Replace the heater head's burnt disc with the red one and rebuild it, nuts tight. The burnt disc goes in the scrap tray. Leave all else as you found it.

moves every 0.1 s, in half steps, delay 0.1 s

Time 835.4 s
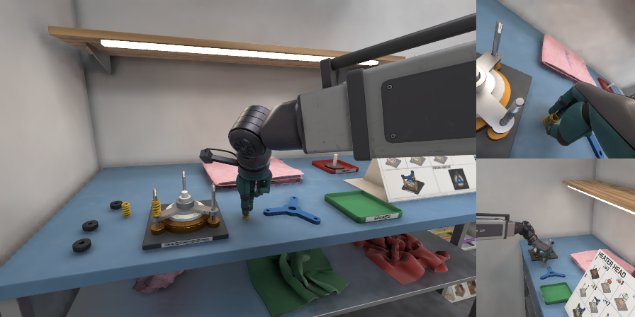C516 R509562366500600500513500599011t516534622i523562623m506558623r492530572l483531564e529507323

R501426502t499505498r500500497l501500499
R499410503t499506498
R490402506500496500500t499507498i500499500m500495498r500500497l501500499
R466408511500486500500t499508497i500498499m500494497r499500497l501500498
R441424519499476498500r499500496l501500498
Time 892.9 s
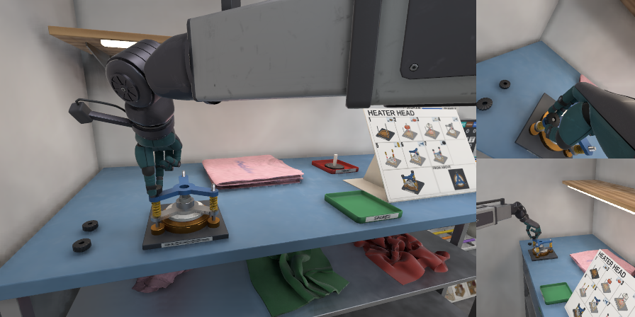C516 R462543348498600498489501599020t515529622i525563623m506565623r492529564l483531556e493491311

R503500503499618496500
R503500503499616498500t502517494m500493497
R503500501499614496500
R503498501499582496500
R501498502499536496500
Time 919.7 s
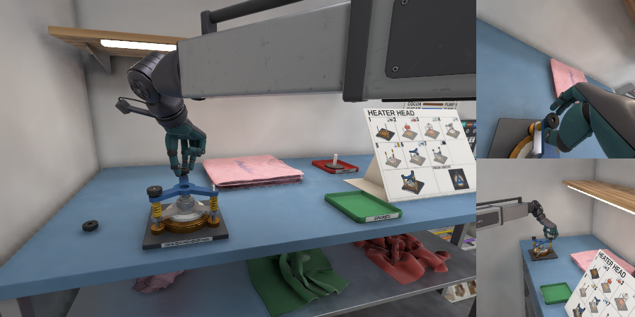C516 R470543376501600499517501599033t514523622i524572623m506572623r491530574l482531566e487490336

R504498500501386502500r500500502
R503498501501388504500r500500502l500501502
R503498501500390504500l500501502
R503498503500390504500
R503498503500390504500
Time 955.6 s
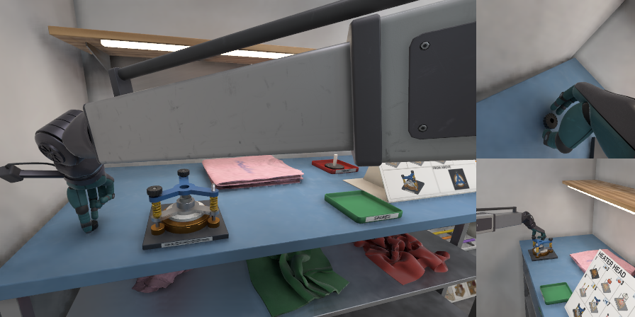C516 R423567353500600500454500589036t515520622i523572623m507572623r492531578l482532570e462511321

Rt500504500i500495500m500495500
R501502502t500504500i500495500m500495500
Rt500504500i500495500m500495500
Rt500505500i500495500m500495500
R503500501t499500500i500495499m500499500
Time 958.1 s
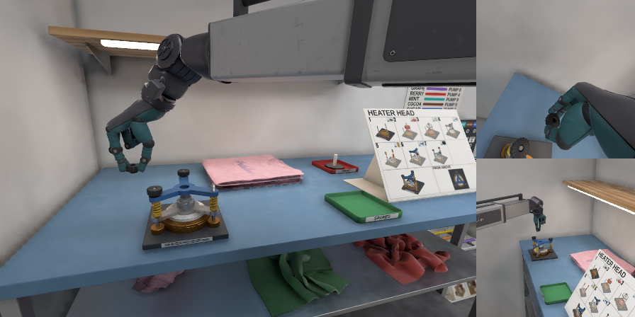C516 R451534354500600501400500502020t515528622i524561623m506563624r492529564l483531556e498483340

R586500505497410499500
R585500503497408499500
R583502504497408497500
R584502506497410497500
R584500506497412497500
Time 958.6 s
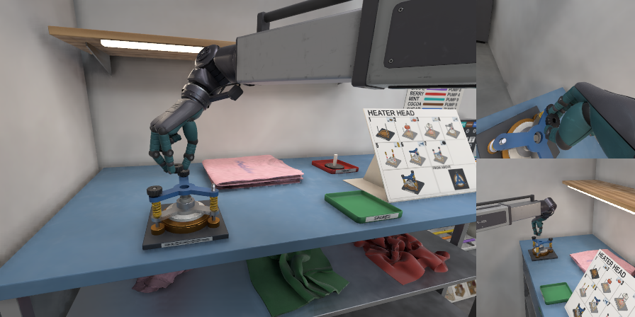C516 R474534354499600501432500426020t515527622i523561623m506563624r492529564l483531556e508483358

R576500503499418496500
R563502503499430496500
R546510503499446496500
R527524504499460496500
R514526503499474496500
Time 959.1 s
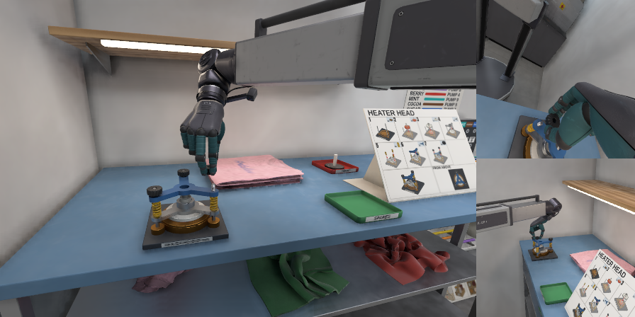C516 R490535355498600500489500401020t515527622i523561623m506563624r492529564l483531556e508484365

hold
R503504501t501517495i499493499m500490496
Rt501514496i499494499m500491497
hold
hold
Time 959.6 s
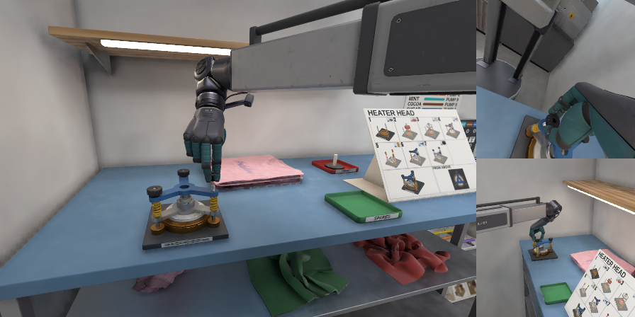C516 R491538355500600500497500400020t515527622i523561623m506563624r492529564l483531556e506487365

hold
R501500502500498500500
hold
hold
hold
R504502500
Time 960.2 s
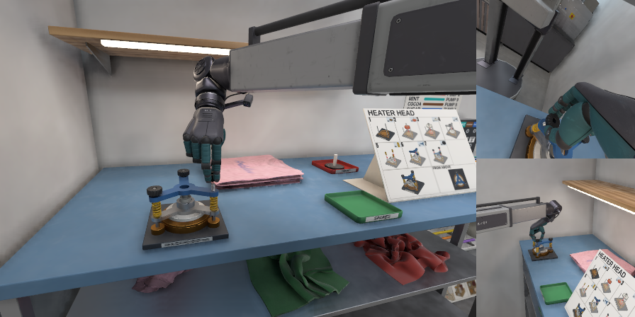C516 R491538355500600500498500400020t515527622i523561623m506563624r492529564l483531556e506487365

R504506500499500503500
R503508501
R503510501
R503510501
R503510501
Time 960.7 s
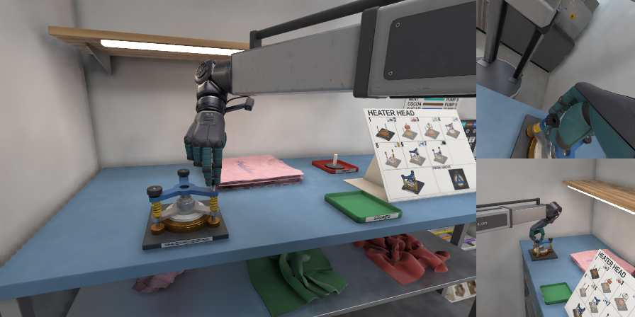C516 R491540354499600499498499400020t515527622i523561623m506563624r492529564l483531556e506489365

R501506502
R501502502
hold
hold
R503502501
R503506501
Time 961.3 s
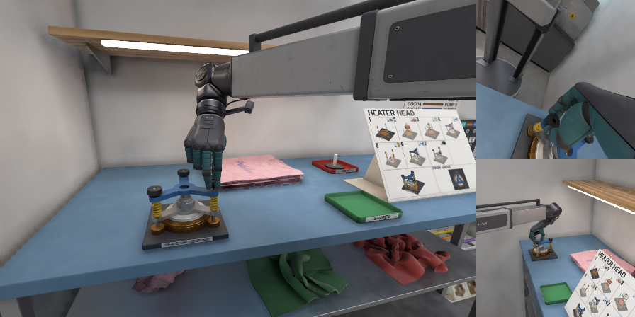C516 R491542354499600499498499400020t515527622i523561623m506563624r492529564l483531556e506490365

R501506502
R501504502500508500500
R500504500500550500500
R498504501500594500500t501517495m500490496
R498502501500616500500t502519494i499493498m500489495
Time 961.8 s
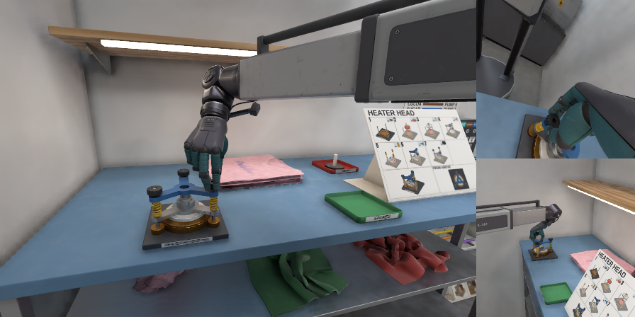C516 R491543354499600500473500404020t515527622i523561623m506563624r492529564l483531556e510491365

R497502503500620500500t502521493i499492498
R497502503499620503500
R498502505501620502500t502520493
R500504504501620502500
R500502504501618502500
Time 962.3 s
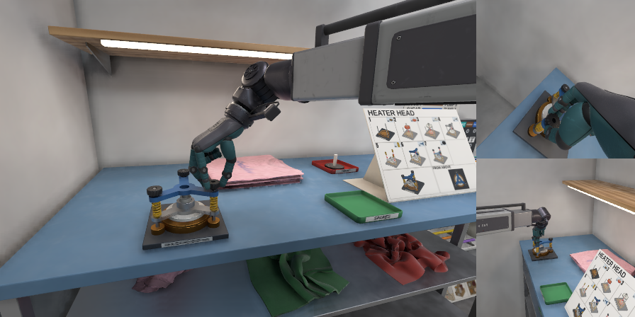C516 R490543355501600500402501481020t516527622i524561623m507562623r492529564l483531556e532491348

R500502506503614501500
R500502506503608501500
R500502506503604501500
R502502506503604501500
R502502506502608499500
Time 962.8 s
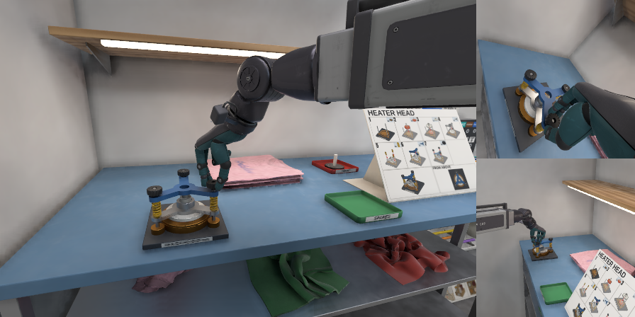C516 R490543355500600499432501574020t515527622i524561622m507562623r492529564l483531556e532490324

R503502507502614499500
R505502507501618497500
R505502507501620497500
R507502506501620497500
R506500504501620497500
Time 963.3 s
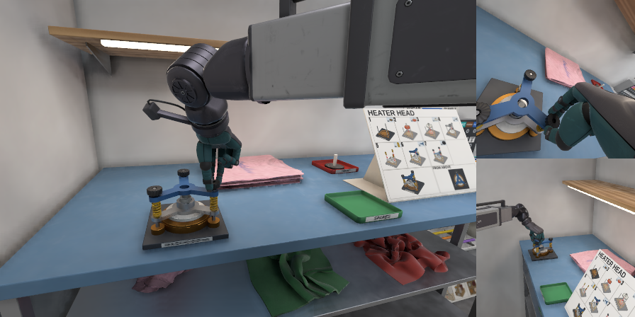C516 R491543356499600499532501595020t515526622i524560622m507562623r492529564l483531556e511491316

R505500502499620496500
R505502502499620496500
R505500502499596496500
R505500502499550496500t504521493i498494498
hold
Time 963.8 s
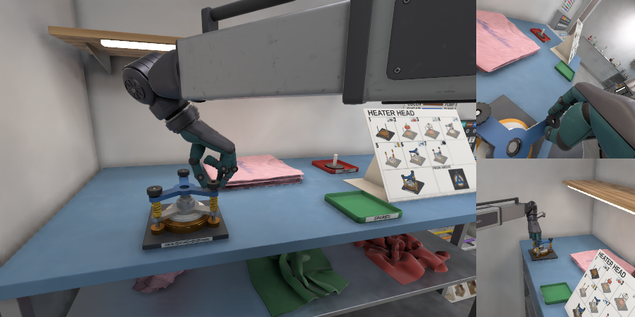C516 R491543356500600500596500527020t514526622i524560622m507562623r492529564l483531556e488491331

R503500503
hold
R501500502500500500500t502512497i500497499m499494498r500500499
R498500501501498502500t500501500i500499500m500499500r500500499
Rt500499500i500501500m500501500r499500500l499500500
R498500501500498500500t500499500r499500500l499500500
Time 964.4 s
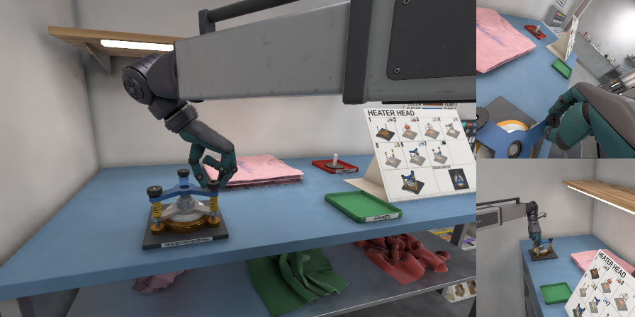C516 R491543356500600500597500525021t515526622i524561622m506563623r493529564l483531556e487491333

Rt500499500r500500499l501500500
R501500502t500499500i499500500m500500499r501500500l501500500
R501498502500478500500t500495500i500503500m500503499
R501496502499432503500t500497500i500507500m500508499r500499505l500501504
R501496502499396503500t500499500i500508500m500509499r499501510l500500506
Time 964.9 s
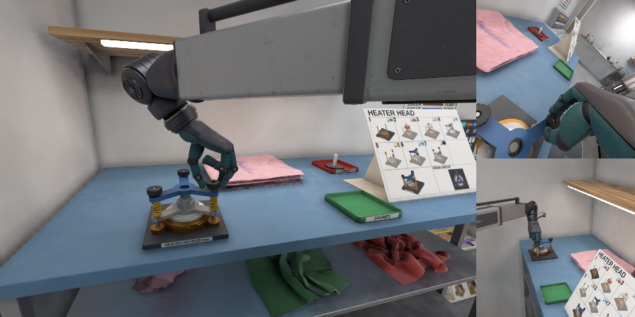C516 R491543356500600500595500532026t515523622i523564623m507566623r493529564l483531556e487491331

R503498501501382502500t500502500i500505500m500505500l500500508
R503498501503380501500m500500501r499502508l500500510
R502498499503382501500r499502505l500501508
R502500499503382501500m500498500
R503500501501380502500
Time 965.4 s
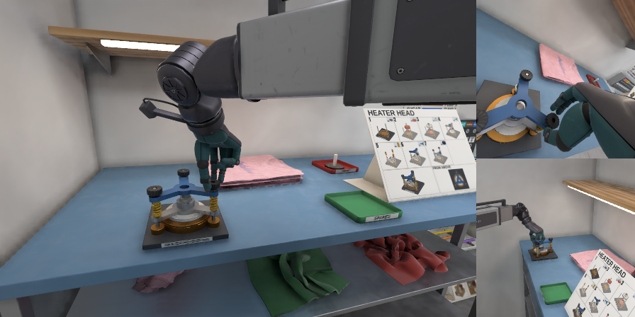C516 R490542355500600499520501598033t515523622i523571623m507572623r491531577l483531568e510490316

R503500501501384502500l500501502
R504500500501392504500
R505500502500396504500
R504498505499394503500
R501498504499392503500l500500501
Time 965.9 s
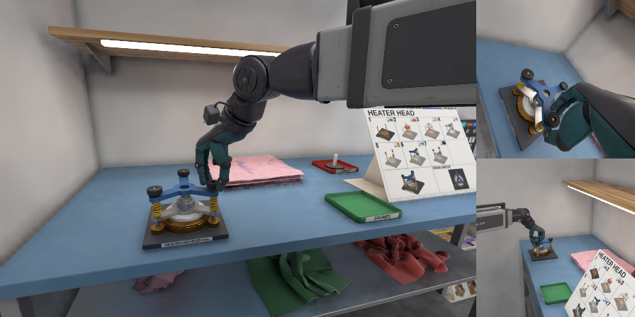C516 R491543355501600500425501566033t515523622i523571623m507571623r491532578l482532570e533490323

R503498503497388503500
R503498503497384503500
R501498504497382503500
R503500503496380501500
R504500505497380499500
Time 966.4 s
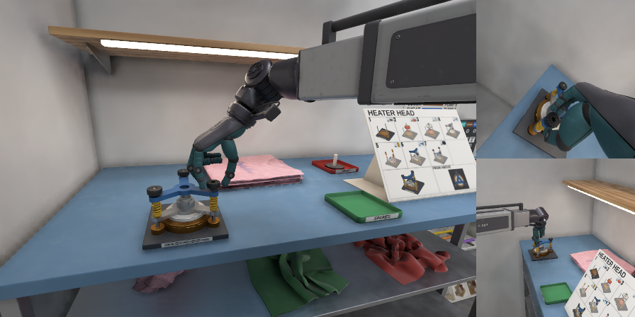C516 R491542355500600501405501468033t515523622i523571623m507571623r491532578l482532570e532490348

R504498505497382499500
R501500504497382499500
R501502504497386499500
R501500504497426497500
R501498502497472497500
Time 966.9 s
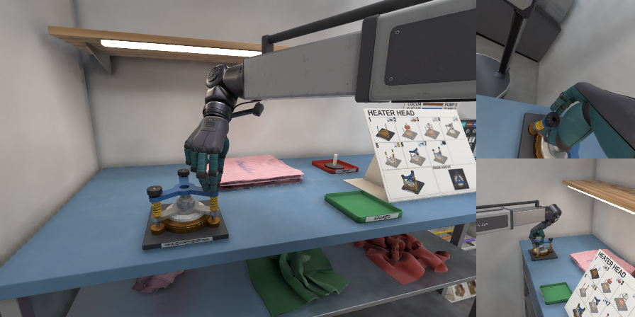C516 R491543355499600501485501401033t515523622i523571623m507571623r491532578l482532570e510491365

hold
hold
R501500504500500500500t500504500i500499500m500497500
Rt500506500i500497500m500495500
Rm500495500
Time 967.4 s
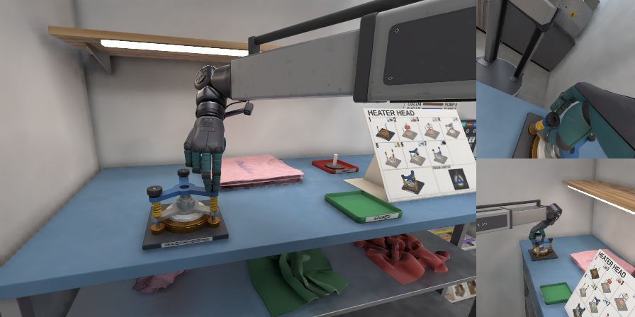C516 R491543355500600500498500400030t515525622i523571623m507570623r491532578l482532570e506491366

Rt500505500i500497500m500498500
Rt500501500i500497501m499500500
R503500501t500500499i500497500
Rt500502499m500498499
Rt500509497i500498499m500495498r500499498l501500500
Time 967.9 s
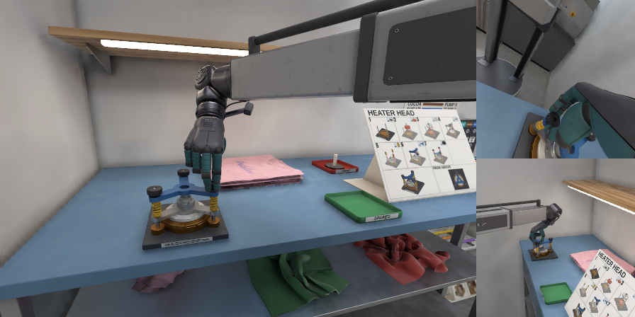C516 R491543355500600500498500400024t515528622i523566623m506568623r491532578l482532570e506491366

Rt501515496i500496499m500492498r500499496l501499496
Ri500495499l502499496
R503498501500522500500m500493498r500499496l502499496
R502500499500568500500r500499496l502500496
R502500499500604500500t502514496i499495499m500492497r500499496l501499496
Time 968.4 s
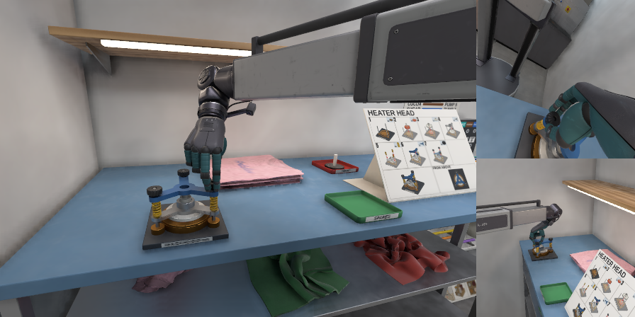C516 R491543355500600500484500401021t515530622i524565623m506567623r491530574l483531565e508491366

R500500500498618501500t502516495m499491497r500499496l501499496
R500500500499620503500t502517494i499494499m499490497r500499496l500500496
R500500500501620502500t502518493i499493498m499490496r500499496
R500500500501620502500r500499496
R501500502501620502500r500500496l500501498
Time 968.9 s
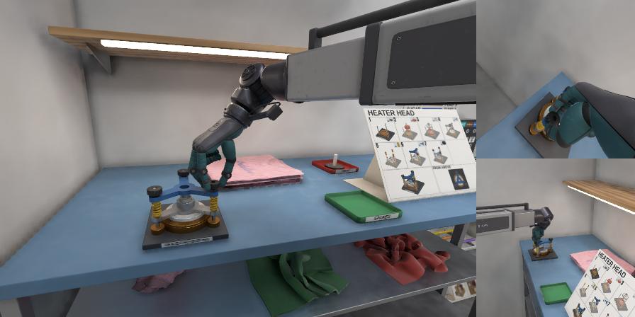C516 R491543355501600499405501468020t516530622i524565622m506566623r492529569l483531559e530491352

R501500502503616501500m500492497r500500496
R499500503503610501500
R499500503503606501500m500491497r500500496
R500500504503604501500
R500500504502604499500
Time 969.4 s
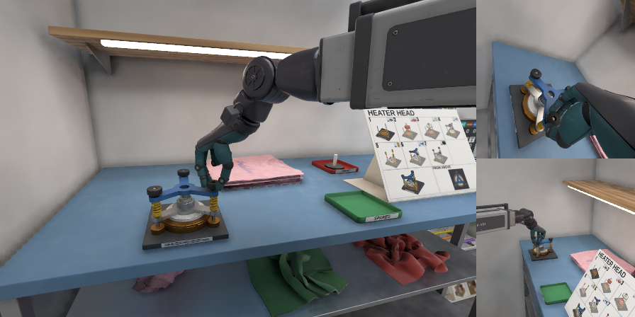C516 R491543355500600499425501566020t516531622i524565622m506566623r492529565l483531556e534491326

R500500504502608499500
R500498504502614499500
R500498506502620499500
R500500506501620497500
R502498506501620497500
